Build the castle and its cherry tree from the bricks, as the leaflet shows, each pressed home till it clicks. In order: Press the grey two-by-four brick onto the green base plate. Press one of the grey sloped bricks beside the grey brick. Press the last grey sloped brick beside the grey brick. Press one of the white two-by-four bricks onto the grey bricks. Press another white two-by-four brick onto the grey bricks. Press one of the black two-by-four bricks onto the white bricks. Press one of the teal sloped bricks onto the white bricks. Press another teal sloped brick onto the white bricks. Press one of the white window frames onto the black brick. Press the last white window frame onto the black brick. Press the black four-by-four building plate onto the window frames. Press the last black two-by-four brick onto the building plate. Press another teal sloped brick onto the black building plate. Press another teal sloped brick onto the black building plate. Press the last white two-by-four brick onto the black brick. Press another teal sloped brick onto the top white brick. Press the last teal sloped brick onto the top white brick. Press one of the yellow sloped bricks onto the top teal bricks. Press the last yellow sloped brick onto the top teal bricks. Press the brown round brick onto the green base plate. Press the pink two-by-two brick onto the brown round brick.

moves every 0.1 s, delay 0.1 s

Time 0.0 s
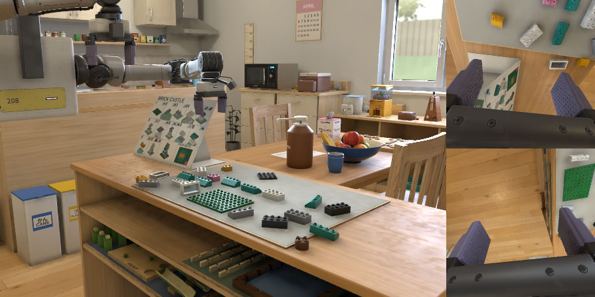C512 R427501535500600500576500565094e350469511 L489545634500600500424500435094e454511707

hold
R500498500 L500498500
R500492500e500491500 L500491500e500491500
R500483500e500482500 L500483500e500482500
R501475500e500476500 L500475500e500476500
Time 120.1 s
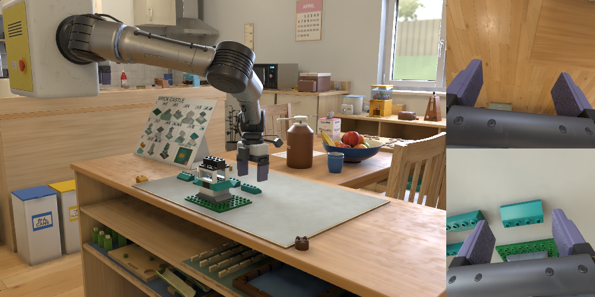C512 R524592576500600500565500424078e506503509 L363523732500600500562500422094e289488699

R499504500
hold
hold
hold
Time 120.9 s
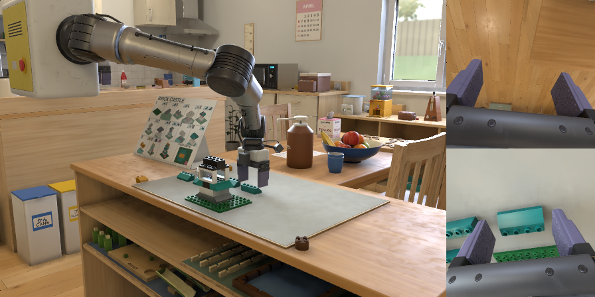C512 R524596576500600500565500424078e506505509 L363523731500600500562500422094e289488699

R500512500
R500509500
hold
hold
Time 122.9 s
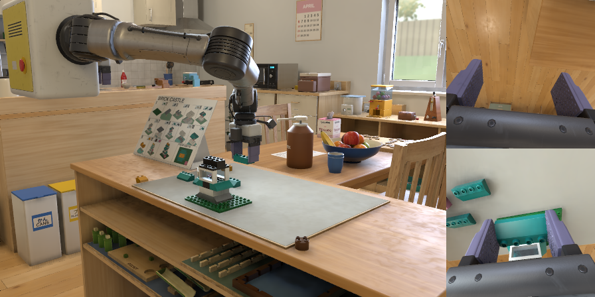C512 R516573571501600501565500424062e503494497 L363523731500600500562500422094e289488699

R467480477
R471489480500498500500
R480500486
R490507493
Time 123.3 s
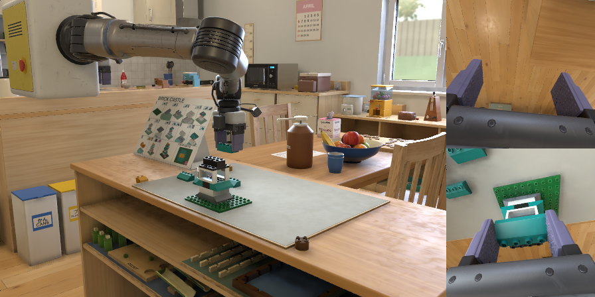C512 R504564562501600500567500425062e498491485 L363523731500600500562500422094e289488699

R497506498
hold
hold
hold
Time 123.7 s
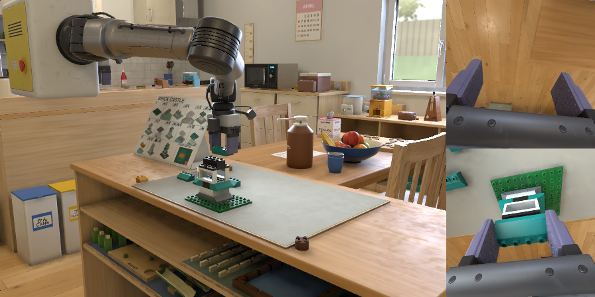C512 R501566560500600500567500426062e497492483 L363523731500600500562500422094e289488699

R500504501
R499508501
R499512500
R499513499
R499511499
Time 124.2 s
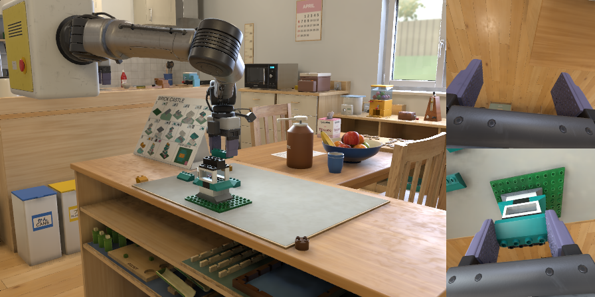C512 R501568560501600500567500426062e497493484 L363523731500600500562500422094e289488699

R500508500
R500504500
R499502499
R500501499
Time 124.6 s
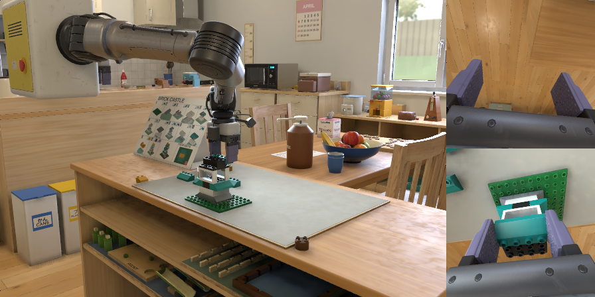C512 R501572560501600500567500426062e498494485 L363523731500600500562500422094e289488699

hold
hold
R501500501
R500500502
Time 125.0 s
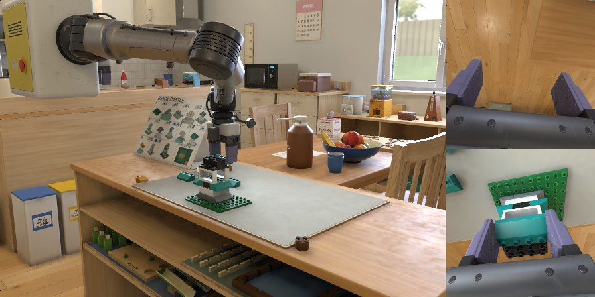C512 R501572560500600500567500426062e497494484 L363523731500600500562500422094e289488699

R499501501
R498503500
R498505499
R498508498
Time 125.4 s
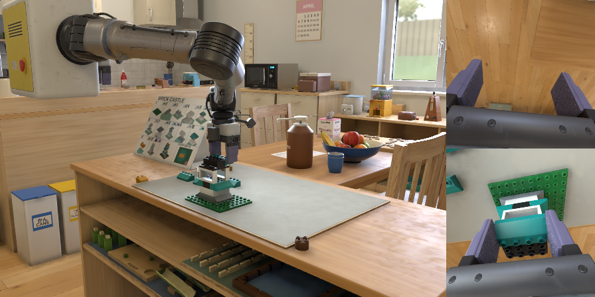C512 R501572560501600500567500426062e498494485 L363523731500600500562500422094e289488699

R497510498
hold
R497508498
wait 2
R498504499
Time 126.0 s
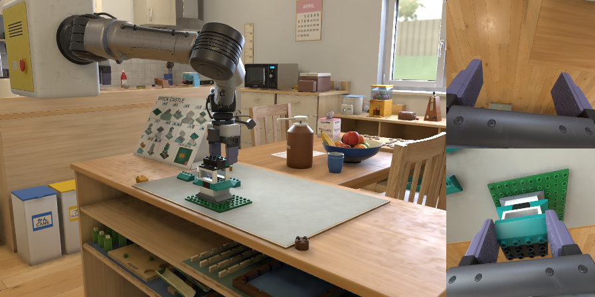C512 R501573560500600500567500426062e498494485 L363523731500600500562500422094e289488699

R500501500500500500511
R500500500
hold
hold
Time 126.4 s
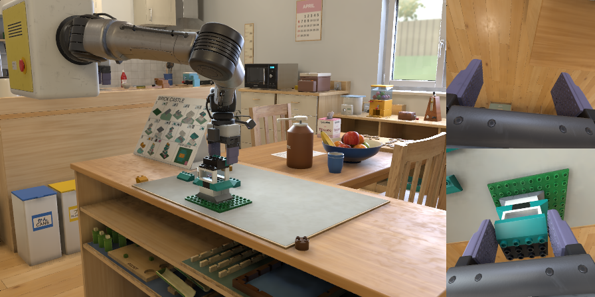C512 R501573560500600500567500426072e498495485 L363523731500600500562500422094e289489699

R500499500
R500495500
R501490501
R501486503
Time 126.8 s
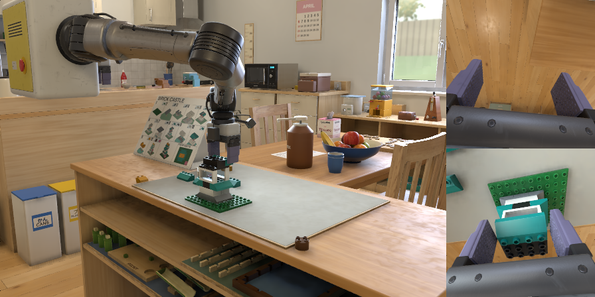C512 R501572560500600500567500426073e498494485 L363523731500600500562500422094e289488699

R501485505e502492502
R501487509
R502492515500499500505
R503500521
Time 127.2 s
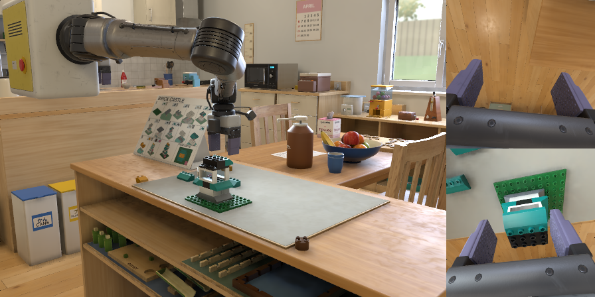C512 R501566563501600500567500426073e498492485 L363523731500600500562500422094e289488699

R504506526
R505514533
R506522540500499500500
R506529542
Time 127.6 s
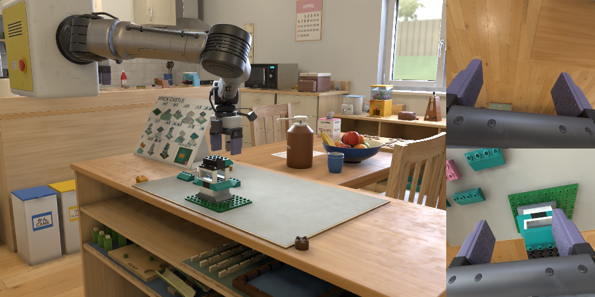C512 R503570574500600500568500427078e503494496 L363523731500600500562500422094e289488699

R505533539500499500500
R504532530
R503528522
R502522513e501510518
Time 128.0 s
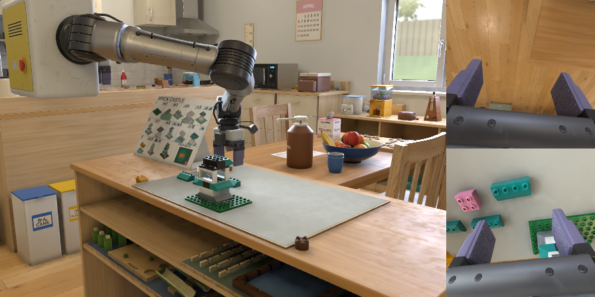C512 R505583589500600500569500427078e507502513 L363523731500600500562500422094e289488699

R501518508e501506515
R501517504500499500500e500506509
R501517503
R500514501
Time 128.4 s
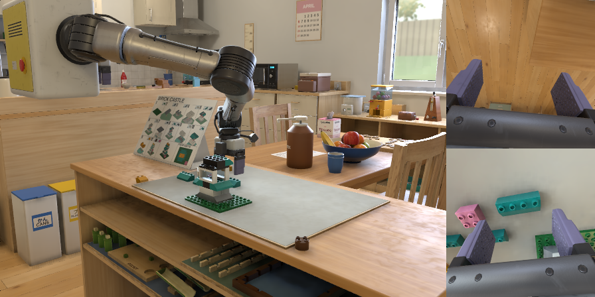C512 R505591592500600500569500428078e507505520 L363523731500600500562500422094e289488699

R500509501
R500505500
hold
hold
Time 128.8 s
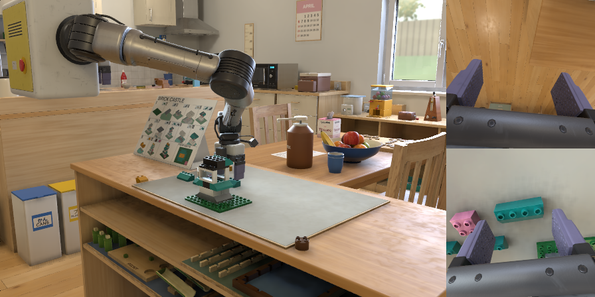C512 R505594593500600500569500428078e507508521 L363523731500600500562500422094e289488699

hold
R501503499
R501506499
R500511500
R499513501500500500472
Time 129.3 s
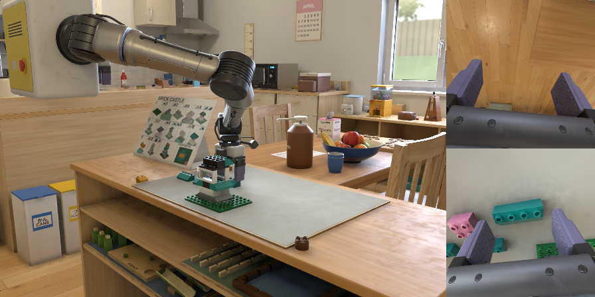C512 R506596592500600500569500428078e507509522 L363523731500600500562500422094e289488699

R500512500
R500508500
R500504500
hold
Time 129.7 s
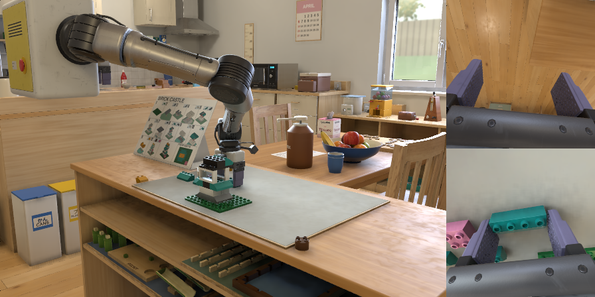C512 R505600593500600500569500428064e506511523 L363523731500600500562500422094e289488699

hold
R500494500
R500486499
R500472498
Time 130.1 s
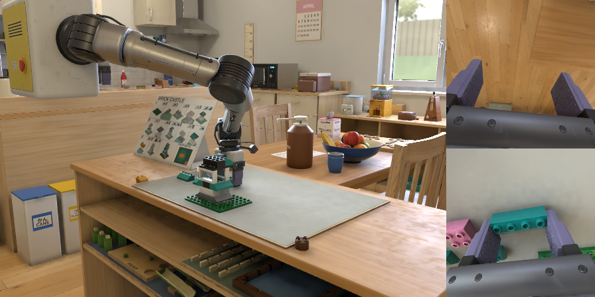C512 R505599593500600500569500428062e506511523 L363523731500600500562500422094e289488699

R499461496
R496453490500501500500
R494453483e501473474
R491456475
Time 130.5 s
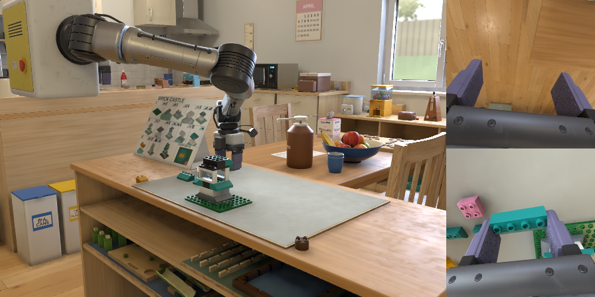C512 R504582590501600500569500427062e507504517 L363523732500600500562500422094e289488699

R489460469
R487466462500501501500
R486472458
R484478455
